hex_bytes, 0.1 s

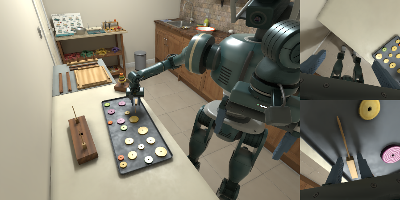R -93 670 915, 0 99 14, -100 0 -2, 33. L 211 286 257, 0 100 0, -80 0 60, 110. Base. Camera 690, 0 57 82, 100 0 0

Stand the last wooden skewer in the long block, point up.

7FF800805800800800FFF800800800800800800000800800800
